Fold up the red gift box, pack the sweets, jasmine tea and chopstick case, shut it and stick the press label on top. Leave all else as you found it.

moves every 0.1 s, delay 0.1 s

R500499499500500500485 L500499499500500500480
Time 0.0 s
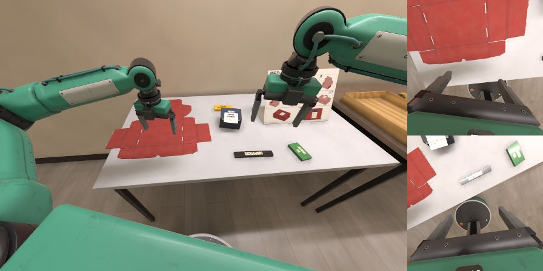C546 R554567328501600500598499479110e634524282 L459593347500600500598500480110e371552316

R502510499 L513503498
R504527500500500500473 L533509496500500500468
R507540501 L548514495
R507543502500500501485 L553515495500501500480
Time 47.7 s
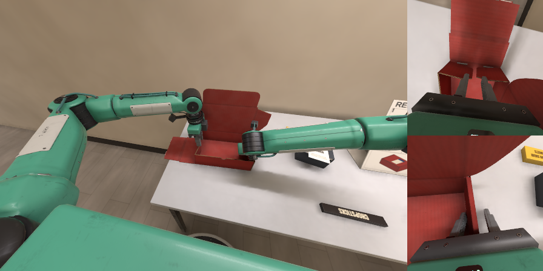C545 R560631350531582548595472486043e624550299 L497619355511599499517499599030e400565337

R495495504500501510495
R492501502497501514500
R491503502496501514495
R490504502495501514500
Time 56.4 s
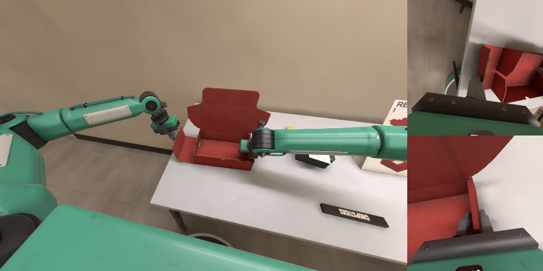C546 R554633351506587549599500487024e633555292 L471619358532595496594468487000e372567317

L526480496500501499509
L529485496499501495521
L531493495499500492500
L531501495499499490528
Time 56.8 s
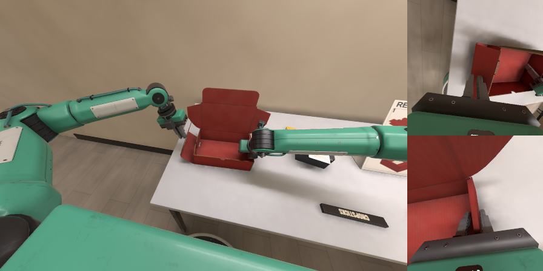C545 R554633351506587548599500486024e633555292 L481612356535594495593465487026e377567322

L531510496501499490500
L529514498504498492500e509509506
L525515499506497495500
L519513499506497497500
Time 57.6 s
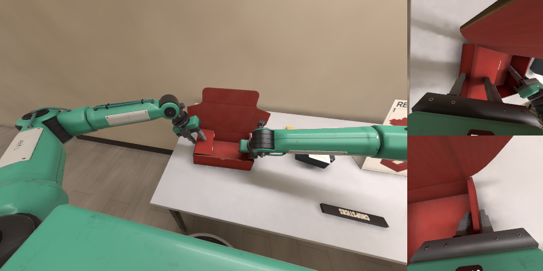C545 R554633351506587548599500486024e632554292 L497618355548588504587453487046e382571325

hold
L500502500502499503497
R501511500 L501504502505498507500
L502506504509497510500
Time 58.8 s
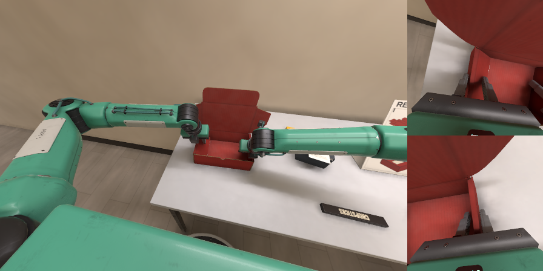C545 R554633351506587548599501486024e633555292 L497623358514593534598490486032e397568335

L499519504504500506500
L499511505501500501490
L497505504
L496505503500500500490
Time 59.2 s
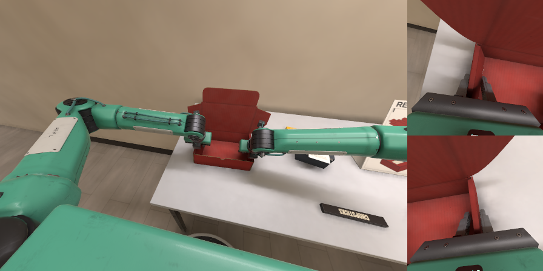C545 R554633351506587548599500486024e632555293 L497629360506591540599500486027e401569337

L496505503500500501490
L496505503501500502490
L497505502501500503490
L497505502500500503490
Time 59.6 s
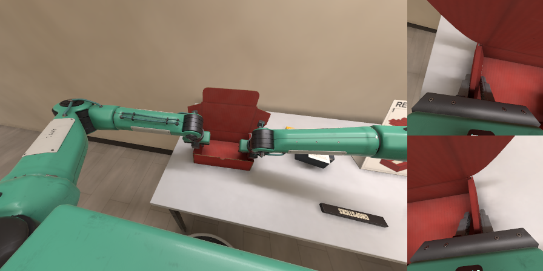C545 R554633352506587548599500486024e632555293 L496629360508591540599498486023e400569336

hold
L498505502500500502490
L498505502501500502490
L499505502500500502491
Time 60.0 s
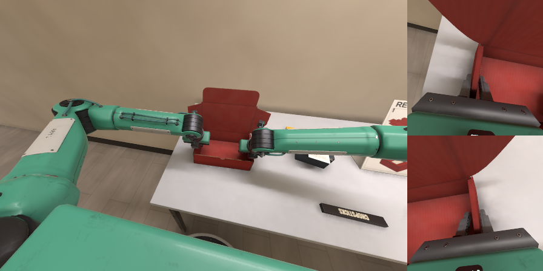C545 R554633351506587548599500486024e632555293 L496629360507591540599498486016e399569336

L500505502500500502493
L502505501500500501494
L502505501500500501495
L503504501500500500495
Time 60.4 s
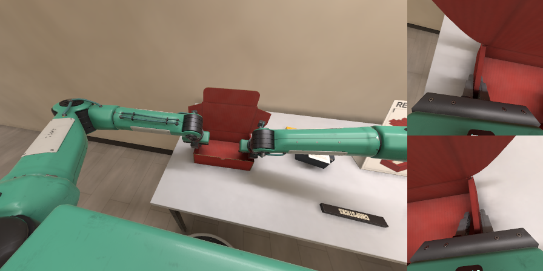C545 R555633351506587548599501486024e633555293 L495629360506591540599500486009e400569336

hold
L503504501500500500500
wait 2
L500505501502500503510
L496504501505500506507
L493503501509500511500
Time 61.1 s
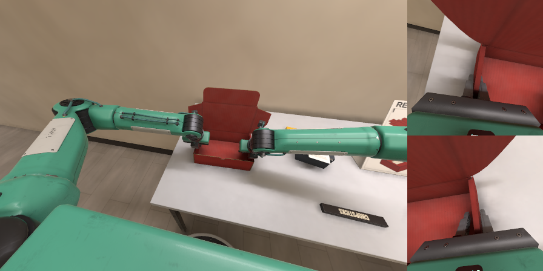C545 R554633351506587548599501486024e633555292 L495630360504591542599502485019e401569337

R501512500 L492496501512501514513
L490494502512501516500
L489493502511501515524e519488508
L493495501508501509500e513491505
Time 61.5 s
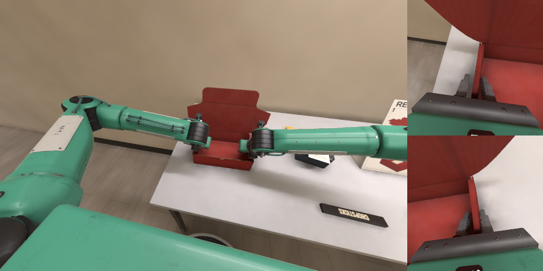C545 R554633351506587548599500486024e632555293 L492629360490584553597520485030e406567339

Le506498502
L499503500
L499508500
L498512500499499501500
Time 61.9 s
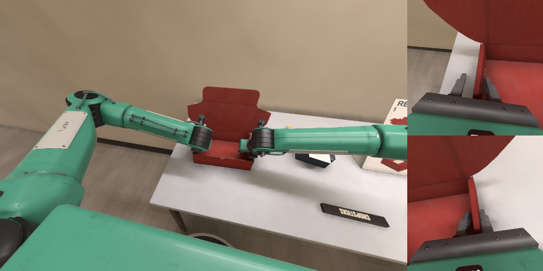C545 R554632351506588548599500486024e632554292 L491628360485579560595529486043e409565340

L497515500
L496518501
L495521501
L495521502
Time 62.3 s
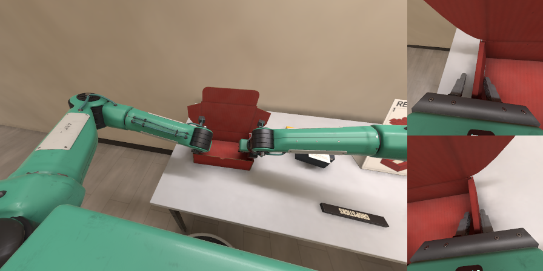C545 R554633352506587548599500486024e632554293 L491630361485580558595528486043e409566341

hold
hold
R503493500499501500510e502491498 L500513503501500494496
R506474499494502501500 L505506503498500487492
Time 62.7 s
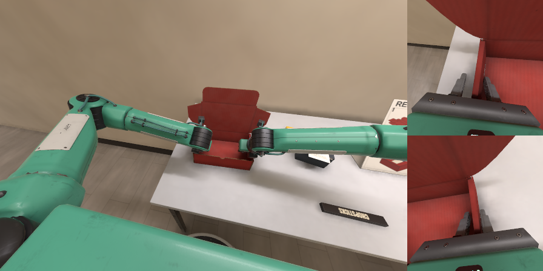C545 R554633352506587548599500486024e632555294 L491631361485581557595527486042e409567341

R504461500490502502500 L508497504495500484500
R501462495486501502500 L508487503493499485500
R501462489483501503500 L506476501490499489500
R504463483482503504507 L504471498487500495500
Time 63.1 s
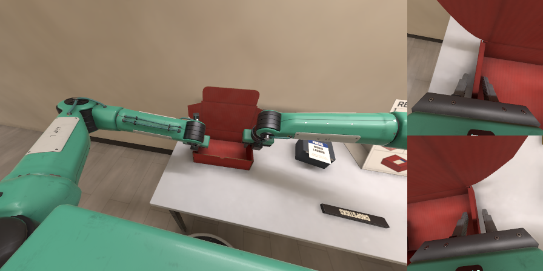C546 R556621350505594533599500484034e633546290 L494630360501587549599507485034e401568336

R520467481486511504500 L501469495485500500500e499482501
R537474480491520504506 L500469492483500502497e504481503
R549480481495526503500e529495464 L495468490483500501500e499482500
R553484484498528502507e528495462 L488467489483501500491
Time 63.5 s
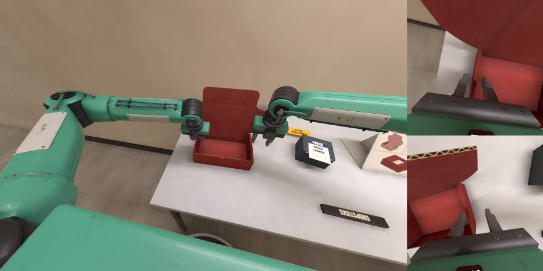C546 R564607343503599513595501469047e638540283 L495617359504596529599500485031e399561336

R553489494499530502500e523498467 L475469495486501496500
R553496504498532502506e517504474 L463476501489501493489
R550500519498532502500 L457478506491500491500
R546504529498531502506 L456479506492500490489
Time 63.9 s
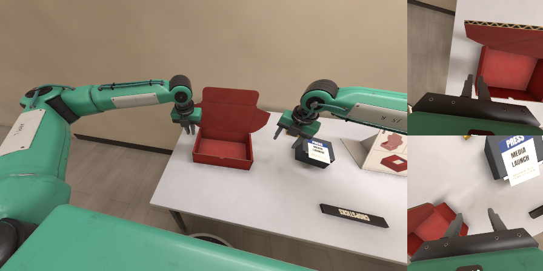C546 R588603341504600509569504428060e649540267 L483604357511599507598490484011e384557328

R543508535498529502500 L457479506493501490500
R541510537498528502506 L460480505493501491500
R539510538499528502500 L474487503495500494500
R539510539499528502505e488505520
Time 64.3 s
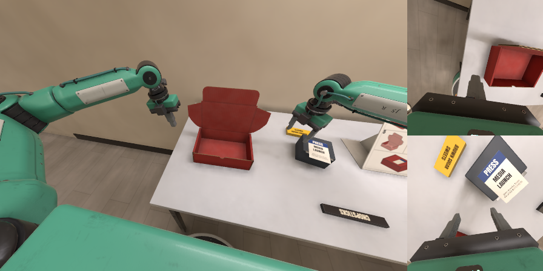C546 R606606355503600504533503406072e647543271 L466595360525597497596475485000e371557316

R540511540499527501500 L500500500500500500500
R540511540499527501506
R539511539499527502500
R537512537500526501503
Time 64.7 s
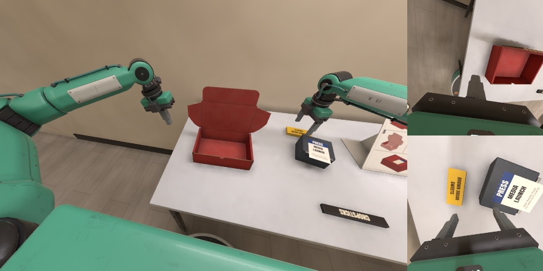C546 R621610370501600501499501400083e642545279 L465595360526597496595474485000e371558316

R529525529500521501500
R519535520500515500500
R509527510
R502511504
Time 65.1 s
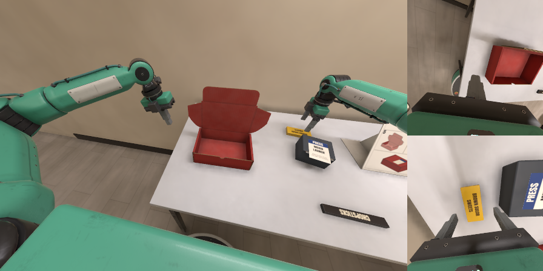C546 R634621382499600499467499406086e633554290 L465595360526597496596474485000e371558316

R499500500501500500500
hold
hold
hold
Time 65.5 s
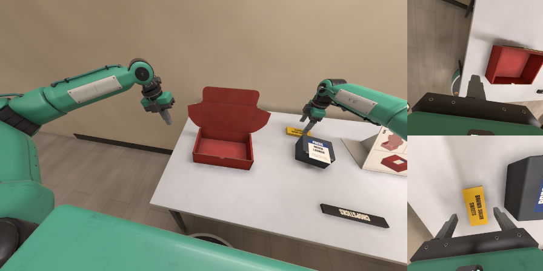C546 R634622383499600500466500406086e634554290 L465595360526597496596474485000e371558316

hold
R500499498
hold
hold
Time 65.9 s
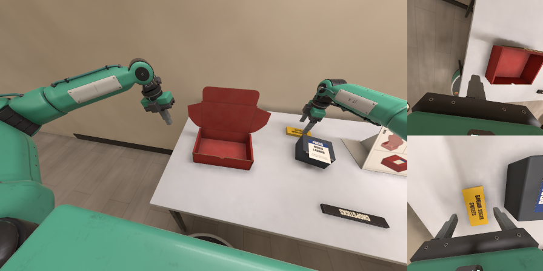C546 R634622383499600500466500406086e634554290 L465595360526597496596474485000e371558316

hold
R499519498
R498536498
R498534498
R499516499
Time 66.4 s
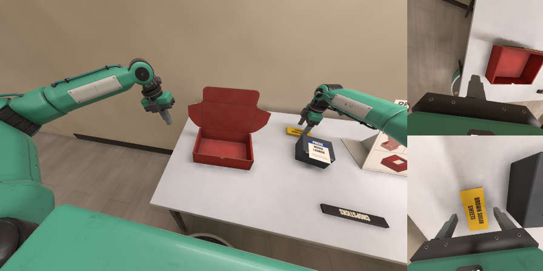C546 R634632383499600500467500406086e633559291 L465595360526597496596474485000e371558316

hold
R499500498
hold
R500500499500500499497
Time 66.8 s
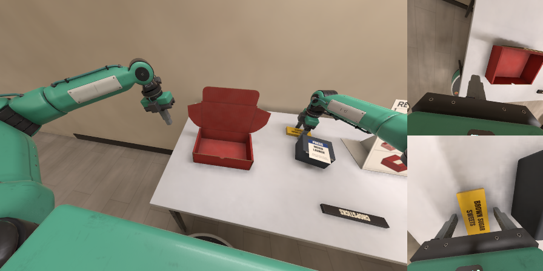C546 R633634383499600500467500406086e633560291 L465595360526597496596474485000e371558316

hold
R500499499500500500497
R500498499500500500497
hold
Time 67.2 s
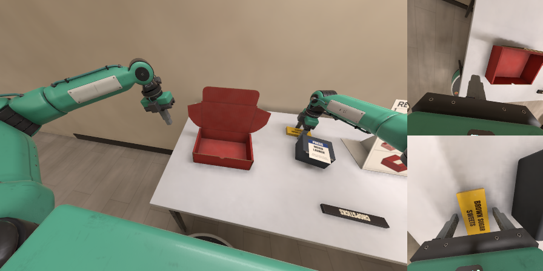C546 R634634383500600500467500406082e633560291 L465595360526597496596474485000e371558316

R499499499500500500497
hold
R500499498500500500497
hold
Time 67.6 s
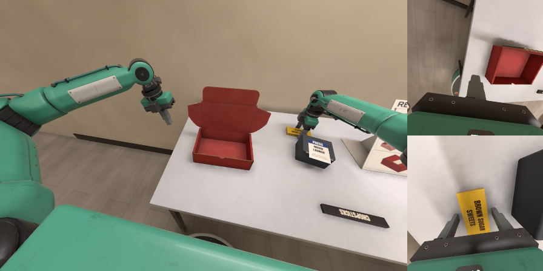C546 R633634383500600500467500406074e633560291 L465595360526597496596474485000e371558316

R500499499500500500497
hold
R500499499500500500497
hold
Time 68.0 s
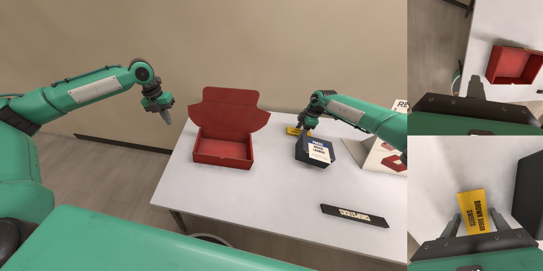C546 R633634383500600500467500406068e633560291 L465595360526597496596474485000e371558316

R500499499501500500497
hold
R500499499500500500497
hold
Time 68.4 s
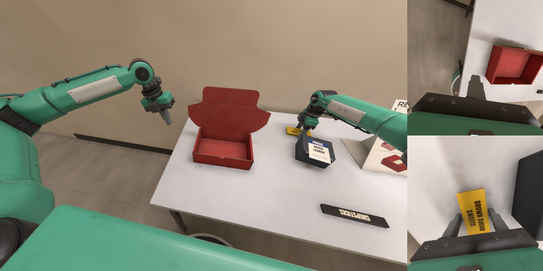C546 R634634383500600500467500406065e633560291 L465595360526597496596474485000e371558316

R499499499500500500497
hold
R500499498500500500497
hold
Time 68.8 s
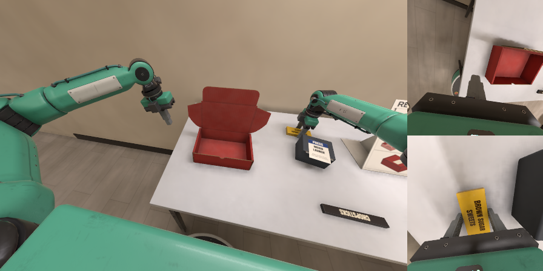C546 R633634383500600500467500406056e633560291 L465595360526597496596474485000e371558316

R500499499500500500497
hold
R500499499500500500497
hold
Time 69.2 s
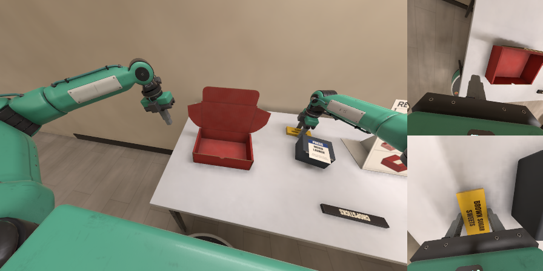C546 R634634383500600500467500406055e633560291 L465595360526597496596474485000e371558316

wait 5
R500498498
hold
hold
hold
R500475499
R500452499e500475499
